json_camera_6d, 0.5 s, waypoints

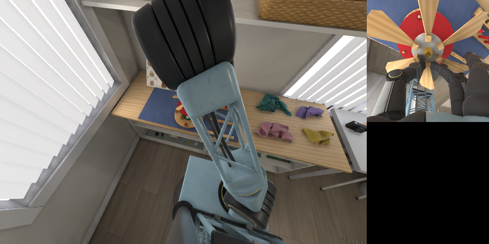R 55 -142 850, 8 52 85, 97 -23 5, 7, tips 0 -16 176, 30 95 176, 0 14 178, -30 94 176. Base. Camera 899, 0 -51 -86
{"arm": {"position": [0.055, -0.142, 0.850], "rotation": [-0.222, -0.821, 0.526, 0.972, -0.229, 0.053], "gripper": 0.007, "thumb": [0.000, -0.016, 0.176], "index": [0.030, 0.095, 0.176], "middle": [0.000, 0.014, 0.178], "ring": [-0.030, 0.094, 0.176]}, "base": [0.000, 0.000, 0.000]}

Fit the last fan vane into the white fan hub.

{"arm": {"position": [0.055, -0.142, 0.849], "rotation": [-0.222, -0.821, 0.526, 0.972, -0.229, 0.053], "gripper": 0.011, "thumb": [0.000, -0.018, 0.176], "index": [0.030, 0.096, 0.176], "middle": [0.000, 0.017, 0.178], "ring": [-0.030, 0.094, 0.176]}, "base": [0.000, 0.000, 0.000]}
